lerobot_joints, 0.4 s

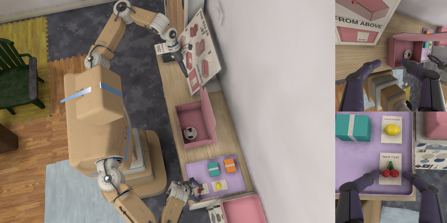R joints 97 65 -125 126 -42 -40 -133, 416 -355 27, 50 0 -87, 0 -100 0, 46, tips 0 -33 146, 0 30 146. L joints 113 55 -99 105 -60 20 -114, 477 230 228, 23 -51 -83, 7 -84 54, 39, tips 0 28 146, 0 -28 147. Torso joints 482. Base. Camera 298 -492 1506, 3 38 -92, 98 -20 -5
{"right_j1.pos": 96.8, "right_j2.pos": 64.6, "right_j3.pos": -125.1, "right_j4.pos": 125.9, "right_j5.pos": -41.5, "right_j6.pos": -40.3, "right_j7.pos": -133.3, "right_grip.pos": 37, "right_thumb_x.pos": 0.0, "right_thumb_y.pos": -32.8, "right_thumb_z.pos": 145.5, "right_index_x.pos": 0.0, "right_index_y.pos": 30.2, "right_index_z.pos": 145.8, "left_j1.pos": 112.9, "left_j2.pos": 55.2, "left_j3.pos": -98.6, "left_j4.pos": 104.6, "left_j5.pos": -60.0, "left_j6.pos": 20.5, "left_j7.pos": -113.6, "left_grip.pos": 31, "left_thumb_x.pos": 0.0, "left_thumb_y.pos": 28.1, "left_thumb_z.pos": 145.8, "left_index_x.pos": 0.0, "left_index_y.pos": -27.8, "left_index_z.pos": 146.7, "t1.pos": 481.8, "forward.pos": 0.0, "left.pos": 0.0, "turn_left.pos": 0.0}

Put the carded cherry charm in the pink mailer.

{"right_j1.pos": 92.8, "right_j2.pos": 65.0, "right_j3.pos": -122.1, "right_j4.pos": 124.5, "right_j5.pos": -40.2, "right_j6.pos": -40.8, "right_j7.pos": -135.9, "right_grip.pos": 43, "right_thumb_x.pos": 0.0, "right_thumb_y.pos": -36.0, "right_thumb_z.pos": 146.5, "right_index_x.pos": 0.0, "right_index_y.pos": 35.3, "right_index_z.pos": 147.0, "left_j1.pos": 112.7, "left_j2.pos": 55.2, "left_j3.pos": -98.6, "left_j4.pos": 104.7, "left_j5.pos": -59.9, "left_j6.pos": 20.4, "left_j7.pos": -113.6, "left_grip.pos": 31, "left_thumb_x.pos": 0.0, "left_thumb_y.pos": 28.1, "left_thumb_z.pos": 145.8, "left_index_x.pos": 0.0, "left_index_y.pos": -28.0, "left_index_z.pos": 145.9, "t1.pos": 482.6, "forward.pos": 0.0, "left.pos": 0.0, "turn_left.pos": 0.0}
